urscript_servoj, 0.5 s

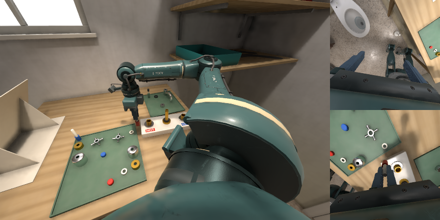R joints 110 76 -108 116 -85 90 9, 388 -353 960, 1 0 -100, 50 -86 1, 11. L joints -5 125 38 118 -45 96 -136, 307 281 1163, 0 0 -100, 0 -100 0, 110. Torso joints 365. Base. Head -61 38. Camera 72 -75 1305, 39 -69 -61, -87 -49 0
servoj([1.9284, 1.3251, -1.8794, 2.0163, -1.4834, 1.5637, 0.1509]) # right
rq_move(230) # right
servoj([-0.0958, 2.1765, 0.6549, 2.0557, -0.7907, 1.6802, -2.3745]) # left
rq_move(0) # left
set_torso([0.365])
set_base([0.000, 0.000, 0.0000])
set_head([-1.0560, 0.6607])

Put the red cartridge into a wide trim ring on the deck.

servoj([1.9274, 1.4948, -1.8538, 1.9861, -1.5251, 1.6248, -0.0377]) # right
rq_move(254) # right
servoj([-0.0958, 2.1760, 0.6545, 2.0557, -0.7917, 1.6804, -2.3749]) # left
set_base([0.000, 0.000, 0.0003])
